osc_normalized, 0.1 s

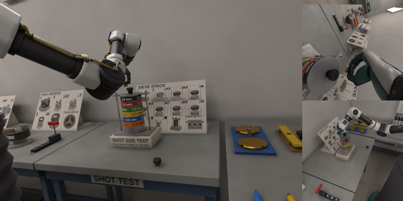R 584 -446 309, 52 -21 -83, 38 92 0, 22, tips 16 29 124, 24 66 125, 6 66 125, -10 43 56, -22 41 51. Base. Camera -421 -513 367, 98 -5 -17, -7 -99 -11

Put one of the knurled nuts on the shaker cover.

[-0.011, 0.045, -0.001, -0.002, -0.001, 0.111, 0.84, 0.000, 0.000, 0.000, 0.000, 0.000, 0.000, 0.000, 0.000, 0.000, 0.000, 0.000, 0.000, 0.000, 0.000, 0.000, 0.000, 0.000, 0.000]
